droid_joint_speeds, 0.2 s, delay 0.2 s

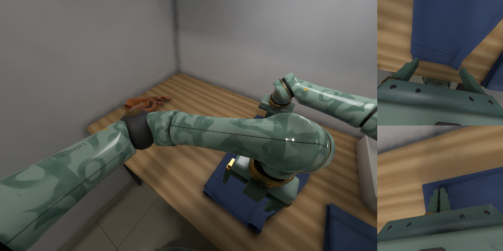R joints 96 35 -95 68 -137 83 -134, 691 -303 820, 33 -18 -93, -51 -86 -1, 3. L joints 85 -12 -78 102 127 -137 131, 322 -123 890, -1 -1 -100, -51 -86 1, 100. Torso joints 227. Base. Head 7 47. Camera 195 9 1259, 67 8 -74, 12 -99 0

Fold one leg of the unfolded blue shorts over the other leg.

[0.07, 0.02, -0.01, 0.03, 0.02, 0.06, -0.03, 0.95, 0.00, 0.00, 0.00, 0.00, 0.00, 0.00, 0.00, 0.09, 0.000, 0.000, 0.000, 0.00, 0.00, 0.00]
